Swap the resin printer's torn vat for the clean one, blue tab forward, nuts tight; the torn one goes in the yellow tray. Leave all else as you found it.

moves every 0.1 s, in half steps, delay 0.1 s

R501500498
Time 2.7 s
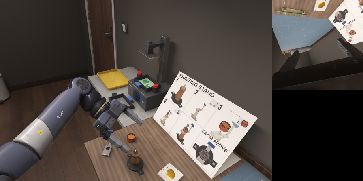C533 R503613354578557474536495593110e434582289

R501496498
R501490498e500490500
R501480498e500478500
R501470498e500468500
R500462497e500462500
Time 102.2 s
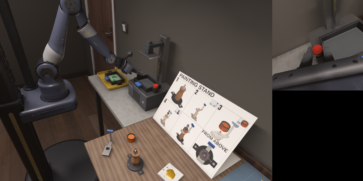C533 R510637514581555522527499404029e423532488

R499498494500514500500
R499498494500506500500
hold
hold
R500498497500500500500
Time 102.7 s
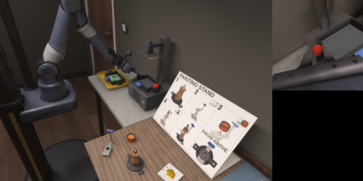C533 R510637514582555515518500402029e423532489

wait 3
R500498497500500500540
R498498496500502500540
R499498494500502500540
hold
hold
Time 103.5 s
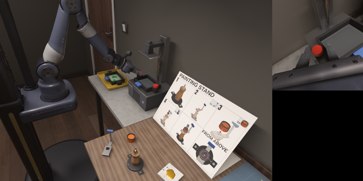C533 R510637514582555515517500402052e423532489

hold
hold
hold
R494496498
R479490495
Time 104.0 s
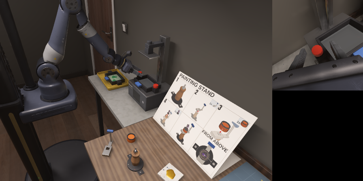C533 R509637514582555515518500402069e422532489

R457482492
R430472488
R412466483
R402464480
R400466482
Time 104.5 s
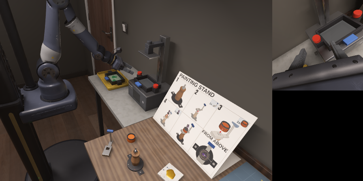C533 R490630510582555515518500402069e405525484

R400466479
R415472482
R454486490
R485498497
hold
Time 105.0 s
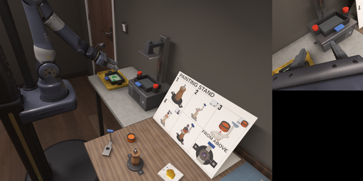C533 R473624507582555515518500402069e386522475

hold
R501498498
hold
hold
hold
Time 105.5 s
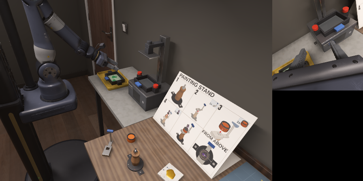C533 R473624507582555515518500402069e386522475

hold
hold
hold
hold
hold
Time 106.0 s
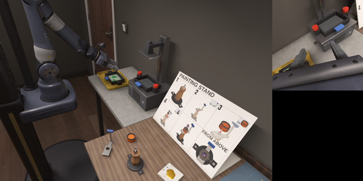C533 R473624507582555515518500402069e386522475

hold
hold
hold
hold
hold
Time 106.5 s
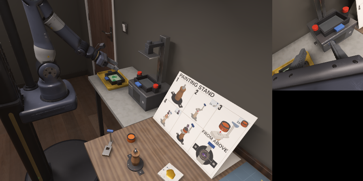C533 R473624507582555515518500402069e386522475

done
